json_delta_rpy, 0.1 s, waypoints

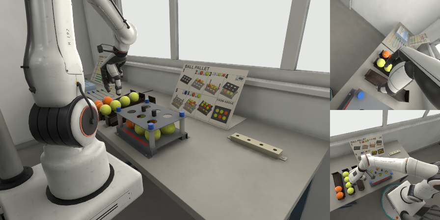R 421 361 193, -1 -2 -100, 7 100 -2, 47, tips 21 19 177, 22 113 178, 8 62 105, -14 57 94, -31 55 85. Base. Camera -85 -450 436, 69 63 -37, 66 -75 -4

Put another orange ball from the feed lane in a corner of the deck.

{"arm": {"position": {"x": 32.6, "y": 70.9, "z": -18.9}, "rotation": {"roll": 0.7, "pitch": -0.3, "yaw": 5.9}, "thumb": {"thumb_x": -0.1, "thumb_y": -0.4, "thumb_z": 0.0}, "index": {"index_x": 0.0, "index_y": 0.3, "index_z": 0.0}, "middle": {"middle_x": 0.0, "middle_y": 0.0, "middle_z": 0.1}, "ring": {"ring_x": -0.1, "ring_y": -0.1, "ring_z": -0.8}, "little": {"little_x": 0.2, "little_y": -0.1, "little_z": 0.3}}, "base": {"forward": 0.2, "left": -1.0, "turn_left": 0.0}}
